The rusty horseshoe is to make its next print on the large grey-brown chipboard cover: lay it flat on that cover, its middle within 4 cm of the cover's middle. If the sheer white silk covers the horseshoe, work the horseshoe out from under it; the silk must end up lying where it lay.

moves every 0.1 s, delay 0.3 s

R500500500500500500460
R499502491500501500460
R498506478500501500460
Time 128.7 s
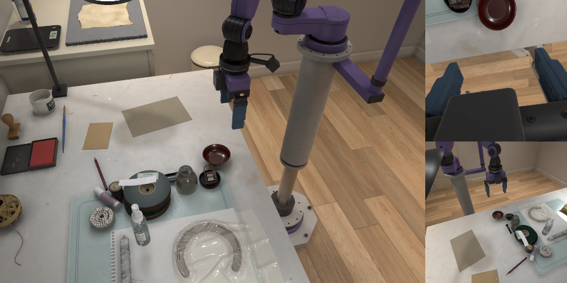C545 R509638412500600500476500597094e531529450

R498510464500502500500
R497512454500503500500
R496513449500503500460
R495514448499503500460
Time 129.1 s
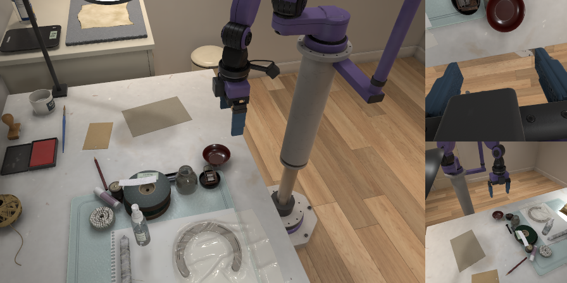C545 R508640403500600500477500597065e529532442

R496515448499503500474
R496516448500503501500
R496519449500503501500
R496521450499503500500
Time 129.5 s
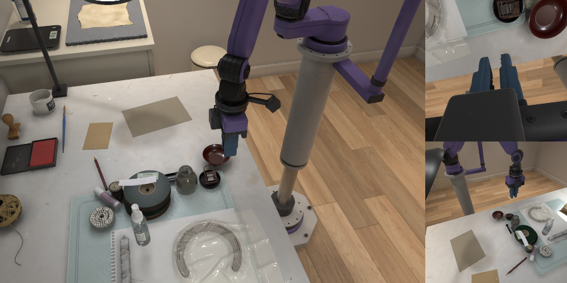C545 R506646384501600500481500598000e528540429

R496521456499503500500
R497519464
R497516473499502500500
R498511481
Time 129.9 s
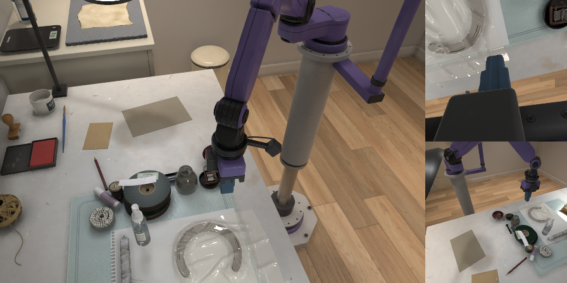C545 R504654361500600501486500599000e527555412

R499506488
hold
R500501499
hold
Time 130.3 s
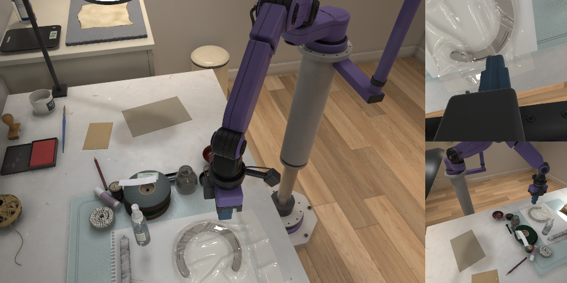C545 R503660351501600500489500599000e526567404

hold
R494506500
R486516499
R480526499
R478533499
